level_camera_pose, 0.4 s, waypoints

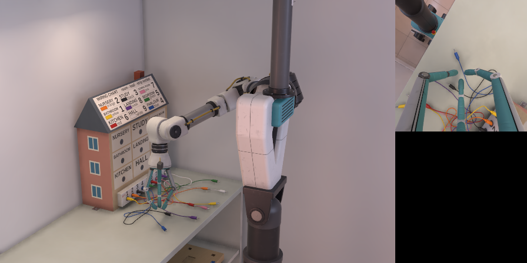R -145 941 1874, -2 98 -17, -91 6 42, 19, tips 0 -16 199, 14 8 199, -14 8 199. Base. Camera 1011, 0 33 94, 100 1 0
R464735718498598483409506542019t500500500i500500500m500500500 B500500500

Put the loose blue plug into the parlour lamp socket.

R464738711514595471452532581019i501500500m499500500
